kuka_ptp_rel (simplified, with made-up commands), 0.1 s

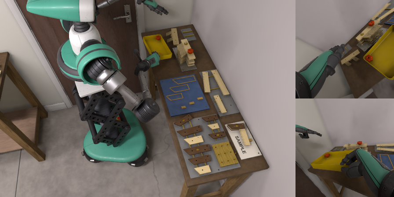R joints 40 47 -84 125 154 43 -43, 386 50 984, 23 80 -56, 97 -13 21, 0, tips 14 41 124, 24 55 125, 4 51 125, -10 43 56, -22 42 51. L joints 31 56 -16 104 63 -75 2, 514 316 1069, 0 0 -100, -94 35 0, 29, tips 56 -104 74, 26 -144 97, 5 -152 103, -10 -38 59, -24 -37 54. Torso joints 363. Base. Camera -41 -978 2033, 20 55 -81, 92 -40 -4

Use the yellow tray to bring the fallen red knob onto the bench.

R: PTP_REL {A1 -0.99, A2 -1.37, A3 0.45, A4 -2.42, A5 -2.45, A6 -0.49, A7 1.57}
R: SET_thumb({thumb_x -0.3, thumb_y -1.4, thumb_z 1.7})
R: SET_index({index_x -0.3, index_y -0.1, index_z -1.0})
L: PTP_REL {A1 -0.04, A2 0.04, A3 0.03, A4 0.12, A5 -0.01, A6 -0.01, A7 0.08}
